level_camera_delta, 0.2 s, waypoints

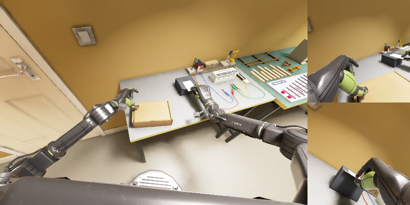R 247 538 522, -25 55 79, -15 -83 53, 0, tips 15 39 124, 16 54 126, 7 44 65, -9 41 58, -21 41 53. L -94 498 411, 59 73 35, 6 39 -92, 47, tips 15 -4 124, 15 -89 125, 6 -43 74, -10 -40 66, -21 -39 60. Base. Head 5 52. Camera 618, 0 79 61, 100 0 0

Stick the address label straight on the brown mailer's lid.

R500497500499500500500t500505498i502491497m500501499r499501499l500500500 L500500500500500500486t500488500i500512500m500500500r500500500l500500500 B500500500
